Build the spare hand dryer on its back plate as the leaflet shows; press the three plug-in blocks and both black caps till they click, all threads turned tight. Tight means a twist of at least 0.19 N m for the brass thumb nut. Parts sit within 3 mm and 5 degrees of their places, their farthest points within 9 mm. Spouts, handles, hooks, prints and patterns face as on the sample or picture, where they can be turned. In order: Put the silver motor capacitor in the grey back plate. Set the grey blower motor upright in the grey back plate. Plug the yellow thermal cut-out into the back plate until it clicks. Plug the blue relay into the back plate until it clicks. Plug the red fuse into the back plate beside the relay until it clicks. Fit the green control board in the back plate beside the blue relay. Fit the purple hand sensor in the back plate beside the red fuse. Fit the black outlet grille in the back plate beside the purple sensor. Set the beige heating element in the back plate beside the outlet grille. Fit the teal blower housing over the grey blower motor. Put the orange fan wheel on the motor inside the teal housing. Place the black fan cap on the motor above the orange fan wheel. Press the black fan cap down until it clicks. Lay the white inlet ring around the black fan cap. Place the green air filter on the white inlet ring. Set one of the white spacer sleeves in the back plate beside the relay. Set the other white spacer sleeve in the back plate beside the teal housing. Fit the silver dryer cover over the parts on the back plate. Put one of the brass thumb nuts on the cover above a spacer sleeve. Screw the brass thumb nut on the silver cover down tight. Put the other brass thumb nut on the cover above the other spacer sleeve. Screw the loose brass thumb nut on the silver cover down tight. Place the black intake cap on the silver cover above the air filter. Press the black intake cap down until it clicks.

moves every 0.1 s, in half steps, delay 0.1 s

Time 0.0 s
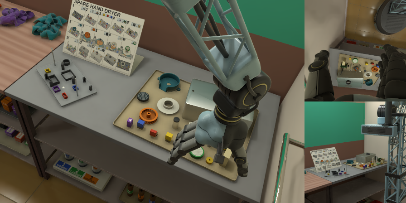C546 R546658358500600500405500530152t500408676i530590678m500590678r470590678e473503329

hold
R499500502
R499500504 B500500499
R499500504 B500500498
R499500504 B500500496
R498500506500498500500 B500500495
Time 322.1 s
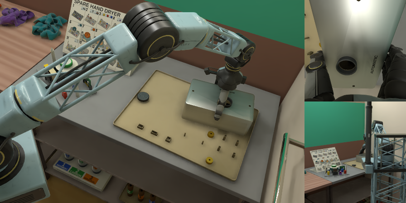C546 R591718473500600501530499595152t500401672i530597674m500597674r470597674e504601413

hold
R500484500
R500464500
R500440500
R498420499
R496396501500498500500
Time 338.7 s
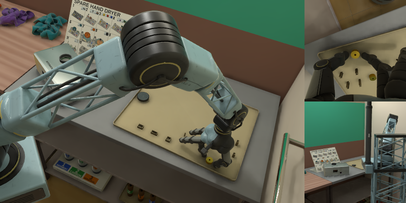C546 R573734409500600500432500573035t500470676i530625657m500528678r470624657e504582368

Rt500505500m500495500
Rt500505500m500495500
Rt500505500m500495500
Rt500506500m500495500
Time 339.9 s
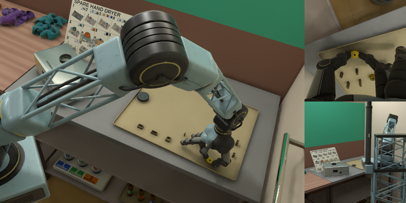C546 R573734409500600500432500573021t500475676i530615664m500520678r470609670e504582368

Ri500492505r500501499
Ri500492505
R497500501i500493505
R497484501i500492504r500505497
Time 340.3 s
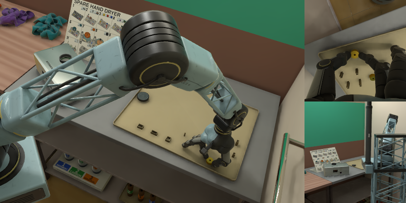C546 R573734409500600500432500573021t500475676i530606671m500520678r470603673e504582368

R499464502i500495502
R499444502500502500500i500500499
R495434502i500497501
R482420508500504500500i500495502
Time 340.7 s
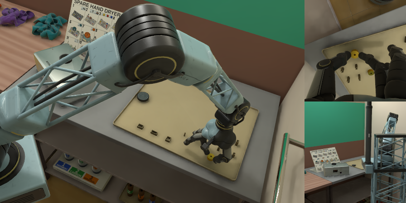C546 R573726410500600500433500574021t500475676i530601673m500520678r470608671e501578367

R468408518500506500500
R445412533499508502500
R427432543499512502500
R413454551499514502500
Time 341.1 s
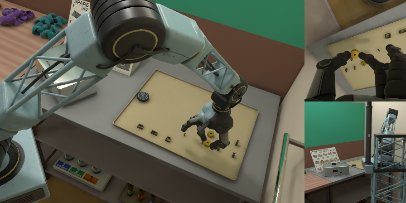C546 R565709414500600500436500577021t500475676i530596676m500520678r470608670e491567368

R405470555500516500500
R402484558500516500500
R402492558499516502500
R402496558499516502500
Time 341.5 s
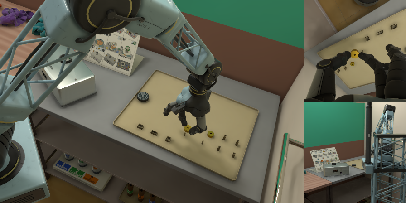C546 R545704425501600500445501584021t500475676i530596676m500520678r470608670e478556374

R400498557499518502500
R400498557499518502500
R400498557501516503500
R400496557502516501500
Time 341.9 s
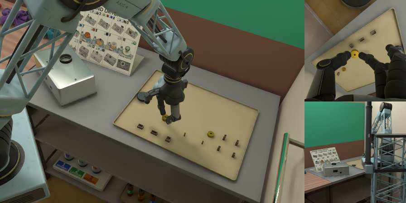C546 R525703437500600499456501590021t500475676i530596676m500520678r470608670e468550382

R400496557500516500500
R400496559500516500500
R401498560499516502500
R400498557501518503500
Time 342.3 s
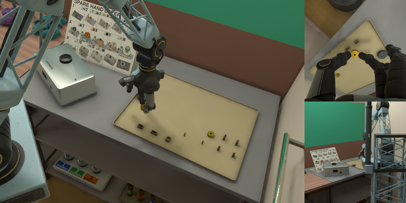C546 R504703448501600499467501594021t500475676i530596676m500520678r470608670e458546389

R400498557501516503500
R400496557500516500500
R400498557500516500500
R400498557500516500500
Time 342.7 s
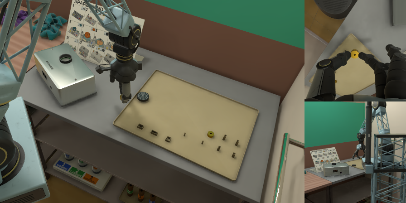C546 R484702460501600499479501598021t500475676i530596676m500520678r470608670e449543396

R400498557501516503500
R402496558501518503500
R402496558500518500500
R403498556500516500500
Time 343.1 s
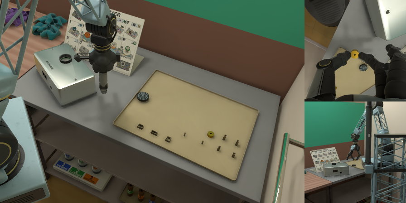C546 R464702471500600499491501600021t500475676i530596676m500520678r470608670e441542403

R401498555502514501500
R405500555501516503500
R411500552499514502500
R427506542500512500500
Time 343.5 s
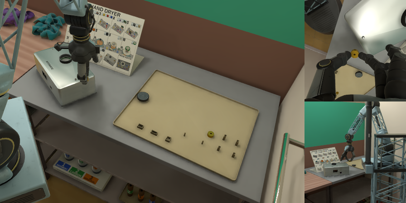C546 R444702483500600499503501600020t500476676i530596676m500519678r470608670e433543410

R448510530502508501500
R474508514
hold
hold
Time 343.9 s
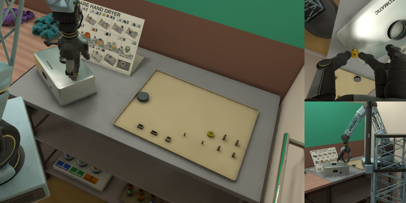C546 R434703488500600499507501600020t500476676i530596676m500519678r470608670e429544416

R501498498
hold
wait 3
R501498498
hold
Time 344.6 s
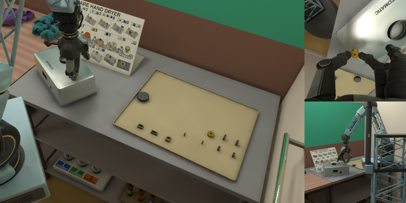C546 R434703488500600499507501600020t500476676i530596676m500519678r470608670e429544416

hold
hold
R502510501494502500500
R502518501489502500500
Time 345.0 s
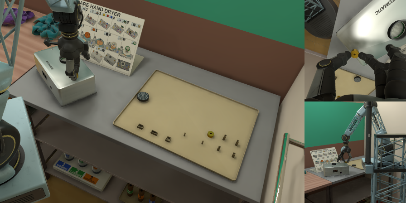C546 R434703488500600499507501600020t500476676i530596676m500519678r470608670e429544415

R501522503
R500518500
R499510497
hold
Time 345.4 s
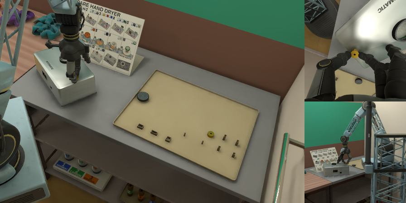C546 R435707488500600494508506600020t500476676i530596676m500520678r470608670e431547420

R500504500
hold
hold
R500502500500506500500
R500502500500520500500
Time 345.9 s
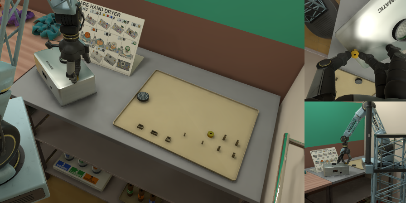C546 R435707488500600494508506599020t500476676i530596676m500520678r470608670e431547420

R500502500501552498500
R500502500501582496500
R500502500500598494500
R500502500500602494500
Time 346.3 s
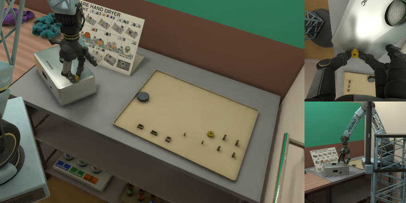C546 R435707487499600494548505588020t500476676i530596676m500520678r470608670e428546421

R499502502500604494500
R499502502500604494500
R499502502500604494500
R499502502500602494500
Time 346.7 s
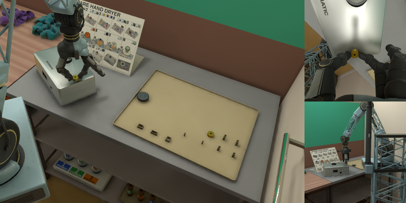C546 R435707487499600494594503534020t500476676i530596676m500520678r470608670e420546423

R501502503500602494500
R501502504500602494500
R501502504500604494500
R501502504500604494500
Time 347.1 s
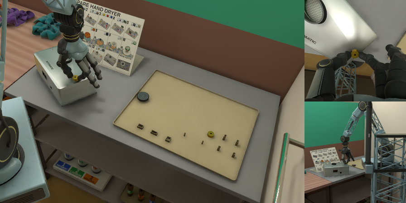C546 R434707487499600494593499464020t500477676i530596676m500520678r470608670e413546425

R502502505500604494500
R503502503500602494500
R503502503500604494500
R503502503500606494500
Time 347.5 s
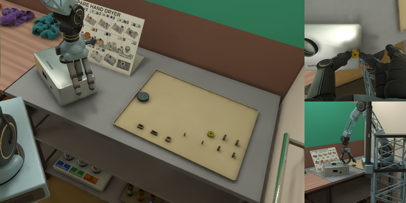C546 R434707487499600494546496411020t500477675i530596676m500521678r470608670e406546427

R503502503498606493500
R504502501498608493500
R504502501498592493500
R504502501499554496500
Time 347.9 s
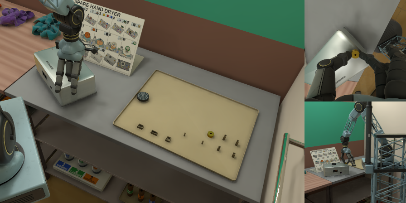C546 R434707487499600494473494404020t500478675i530596676m500521678r470608670e397548429

hold
hold
Rt500504499i500499501m500488496
Rt500502500m500495499
Rt500499500i500500499m500500501
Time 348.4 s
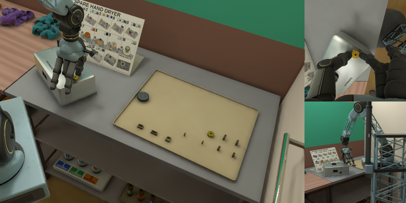C546 R434707488500600494459495409021t500478675i530595676m500522679r470608670e394549430

Ri500500499m500501500
R503502499t500499500
Rt500498500i500501500m500500499
Rt500497500m500501499
Rt500495500m500503500
Rm500503500
